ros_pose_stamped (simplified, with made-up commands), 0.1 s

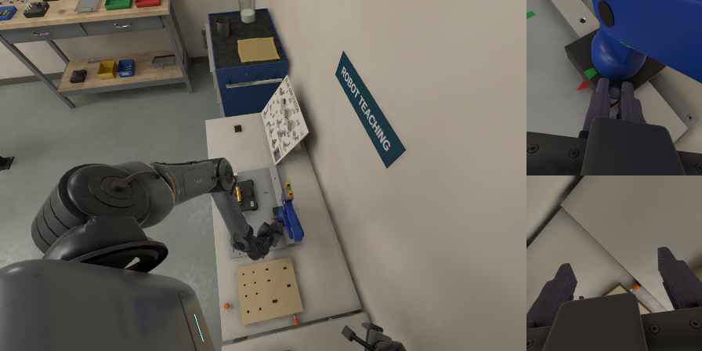R 390 -221 971, 6 -7 -100, -77 -64 0, 94. L 381 260 817, 68 34 -65, 45 -89 0, 14. Base. Head 61 61. Camera 191 57 1781, 23 42 -88, 88 -48 0
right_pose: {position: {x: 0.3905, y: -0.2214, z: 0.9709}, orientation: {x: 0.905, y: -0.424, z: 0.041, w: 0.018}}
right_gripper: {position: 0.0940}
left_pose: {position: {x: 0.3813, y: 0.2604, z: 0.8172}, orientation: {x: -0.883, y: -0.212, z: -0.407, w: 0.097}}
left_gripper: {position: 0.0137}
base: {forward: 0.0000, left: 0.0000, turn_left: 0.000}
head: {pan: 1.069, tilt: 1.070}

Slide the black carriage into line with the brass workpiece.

right_pose: {position: {x: 0.3909, y: -0.2213, z: 0.9711}, orientation: {x: 0.905, y: -0.424, z: 0.041, w: 0.018}}
left_pose: {position: {x: 0.3929, y: 0.2961, z: 0.8171}, orientation: {x: -0.882, y: -0.212, z: -0.409, w: 0.100}}
left_gripper: {position: 0.0000}
base: {forward: 0.0000, left: 0.0001, turn_left: 0.000}
head: {pan: 1.067, tilt: 1.070}
